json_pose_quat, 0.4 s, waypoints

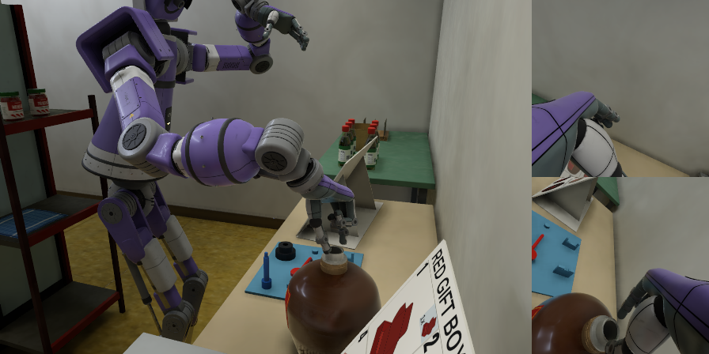R 514 -489 235, 19 -17 -97, 67 75 0, 19, tips 15 23 124, 15 70 126, 7 43 71, -10 41 63. L 397 30 607, 15 -77 -63, -96 -27 11, 96, tips 15 12 123, 21 -106 124, 4 -106 125, -13 -107 122. Base. Camera 457 -1159 572, -10 95 -30, 100 10 -1
{"right": {"position": [0.514, -0.489, 0.235], "rotation": [0.123, 0.354, 0.926, -0.046], "gripper": 0.019, "thumb": [0.015, 0.023, 0.124], "index": [0.015, 0.070, 0.126], "middle": [0.007, 0.043, 0.071], "ring": [-0.010, 0.041, 0.063]}, "left": {"position": [0.397, 0.030, 0.607], "rotation": [0.299, 0.733, -0.525, 0.313], "gripper": 0.096, "thumb": [0.015, 0.012, 0.123], "index": [0.021, -0.106, 0.124], "middle": [0.004, -0.106, 0.125], "ring": [-0.013, -0.107, 0.122]}, "base": [0.000, 0.000, 0.000]}

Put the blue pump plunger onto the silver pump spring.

{"right": {"position": [0.513, -0.487, 0.239], "rotation": [0.123, 0.358, 0.925, -0.047], "thumb": [0.015, 0.024, 0.124], "index": [0.015, 0.068, 0.125], "middle": [0.007, 0.044, 0.074], "ring": [-0.010, 0.040, 0.066]}}
